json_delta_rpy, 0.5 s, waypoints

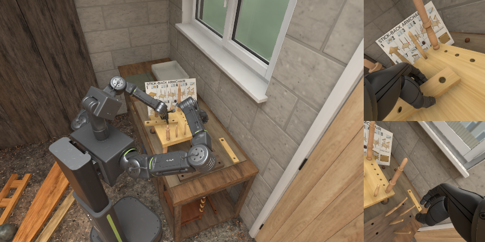R 481 -255 421, 0 0 -100, 99 -17 0, 22, tips 12 22 105, 18 56 105, 3 57 105, -11 57 102, -23 59 92. L 575 53 192, 6 -20 -98, -71 -70 10, 35, tips 13 -12 105, 17 -59 106, 3 -60 105, -10 -60 102, -23 -55 91. Base. Camera -284 -703 1243, 59 43 -68, 60 -80 2

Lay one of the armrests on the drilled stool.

{"right": {"position": {"x": 0.0, "y": -0.3, "z": 0.1}, "grip": 0.62, "thumb": {"thumb_x": 0.0, "thumb_y": -28.3, "thumb_z": -0.3}, "index": {"index_x": -5.0, "index_y": 29.5, "index_z": -0.2}, "middle": {"middle_x": 2.2, "middle_y": -20.2, "middle_z": -31.5}, "ring": {"ring_x": 2.1, "ring_y": -22.6, "ring_z": -29.0}, "little": {"little_x": 5.6, "little_y": -23.1, "little_z": -18.7}}, "left": {"position": {"x": 0.1, "y": -0.1, "z": -1.0}, "rotation": {"roll": -0.4, "pitch": -0.2, "yaw": 0.1}, "grip": 0.25, "thumb": {"thumb_x": 0.5, "thumb_y": -23.0, "thumb_z": -4.3}, "index": {"index_x": 0.4, "index_y": 13.7, "index_z": -3.3}, "middle": {"middle_x": 0.2, "middle_y": 5.1, "middle_z": -1.5}, "ring": {"ring_x": -0.4, "ring_y": 2.3, "ring_z": -0.6}, "little": {"little_x": -0.6, "little_y": 0.3, "little_z": 0.3}}, "base": {"forward": 0.0, "left": -0.3, "turn_left": 0.0}}
